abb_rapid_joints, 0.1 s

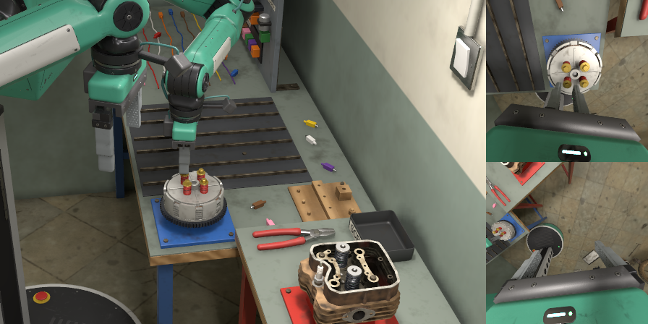R joints 155 82 -131 124 -70 105 -139, 394 -424 502, 0 0 -100, 0 -100 0, 110. L joints 57 29 -90 123 -123 91 105, 367 50 142, -1 -1 -100, 19 -98 1, 23. Torso joints 770. Base. Camera 728 -1354 1138, -14 82 -56, 98 20 5
T_ROB_R: MoveAbsJ [155.4,81.7,-131.0,123.6,-69.7,105.3,-138.5], vmax, fine, tool0;
T_ROB_R: g_MoveTo 110.0;
T_ROB_L: MoveAbsJ [56.7,28.7,-90.2,122.7,-123.2,91.4,104.6], vmax, fine, tool0;
T_ROB_L: g_MoveTo 22.8;
Set_torso [769.7];
Set_base [0.0,0.0,0.0];

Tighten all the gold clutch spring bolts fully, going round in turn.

T_ROB_R: MoveAbsJ [155.4,81.7,-131.0,123.6,-69.8,105.3,-138.6], vmax, fine, tool0;
T_ROB_L: MoveAbsJ [54.3,28.0,-87.6,122.3,-124.3,93.5,118.9], vmax, fine, tool0;
